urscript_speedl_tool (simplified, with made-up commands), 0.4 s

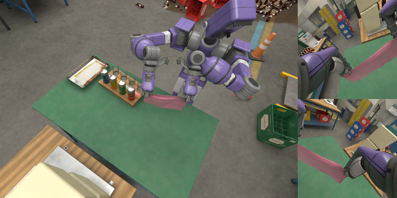R 48 718 479, 0 100 1, -12 1 -99, 0, tips 15 37 125, 17 51 126, 4 50 126, -13 47 122. L 239 717 465, 0 100 -1, 12 1 99, 0, tips 14 -43 125, 22 -55 127, 4 -54 125, -12 -47 122. Base. Camera 1035, 5 85 53, 100 -6 0

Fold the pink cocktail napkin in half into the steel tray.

right: speedl(in_tool([0.000, 0.000, 0.000, 0.00, 0.00, 0.00]), a=5)
right: rq_move(254)
right: set_thumb([0.000, 0.000, 0.000])
right: set_index([0.000, 0.000, 0.000])
right: set_middle([0.000, 0.000, 0.000])
right: set_ring([0.000, 0.000, 0.000])
left: speedl(in_tool([0.000, 0.000, 0.000, 0.00, 0.00, 0.00]), a=5)
left: rq_move(255)
left: set_thumb([0.000, 0.000, 0.000])
left: set_index([0.000, 0.000, 0.000])
left: set_middle([0.000, 0.000, 0.000])
left: set_ring([0.000, 0.000, 0.000])
set_base([-0.049, -0.123, 0.072])
